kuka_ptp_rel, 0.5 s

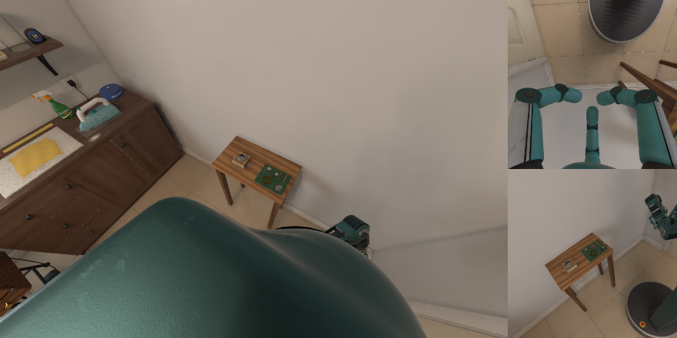R joints 18 7 91 -40 -97 -94, 378 -171 124, 0 0 -100, 34 94 0, 22, tips 0 -26 137, 14 8 137, -14 8 137. Torso joints 834. Base. Camera 79 47 934, 37 36 -85, 69 -72 0

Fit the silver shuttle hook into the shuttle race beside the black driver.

PTP_REL {A1 -0.17, A2 0.19, A3 -0.36, A4 -0.05, A5 -0.03, A6 0.18}
GRIP(12.0)
SET_thumb({thumb_x 0.0, thumb_y 8.6, thumb_z 0.5})
SET_base({forward 5.5, left 0.1, turn_left 2.22})
